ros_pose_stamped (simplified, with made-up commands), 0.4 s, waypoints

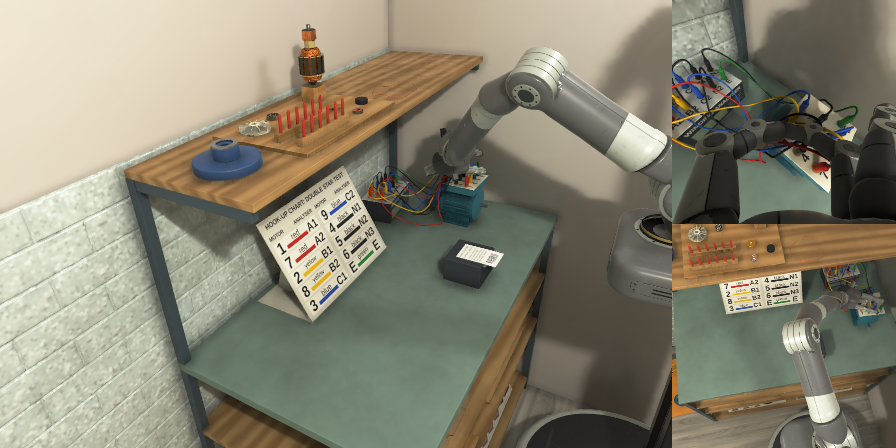R 695 -330 192, 35 -72 -60, -83 -53 15, 0, tips 0 -9 157, 30 118 163, 0 8 159, -30 118 163. Base. Camera 160 1200 910, 47 -73 -49, -86 -51 -6
pose: {position: {x: 0.6945, y: -0.3302, z: 0.1920}, orientation: {x: 0.800, y: -0.401, z: 0.355, w: 0.270}}
gripper: {position: 0.0000}
thumb: {thumb_x: 0.0000, thumb_y: -0.0095, thumb_z: 0.1567}
index: {index_x: 0.0303, index_y: 0.1179, index_z: 0.1630}
middle: {middle_x: 0.0000, middle_y: 0.0081, middle_z: 0.1594}
ring: {ring_x: -0.0303, ring_y: 0.1181, ring_z: 0.1626}
base: {forward: 0.0000, left: 0.0000, turn_left: 0.000}

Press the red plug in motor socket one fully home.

pose: {position: {x: 0.6935, y: -0.3285, z: 0.1760}, orientation: {x: 0.802, y: -0.401, z: 0.351, w: 0.269}}
thumb: {thumb_x: 0.0000, thumb_y: -0.0035, thumb_z: 0.1548}
index: {index_x: 0.0303, index_y: 0.1188, index_z: 0.1624}
middle: {middle_x: 0.0000, middle_y: -0.0037, middle_z: 0.1543}
ring: {ring_x: -0.0303, ring_y: 0.1127, ring_z: 0.1659}
